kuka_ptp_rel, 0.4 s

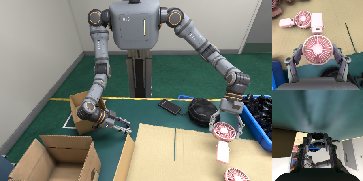R joints 27 -4 68 43 -102 85, 520 -24 36, -17 70 -69, -97 -23 0, 39. L joints 7 49 92 62 -63 160, 580 406 103, 57 -22 -79, -34 -94 1, 84. Torso joints 726. Camera 992 96 660, -78 -10 -62, -8 100 -5

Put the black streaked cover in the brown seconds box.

R: PTP_REL {A1 -6.74, A2 4.86, A3 24.10, A4 4.63, A5 -3.73, A6 -9.27}
R: GRIP(29.4)
L: PTP_REL {A1 0.03, A2 -0.04, A3 0.02, A4 -0.06, A5 -0.04, A6 0.02}
L: GRIP(74.0)
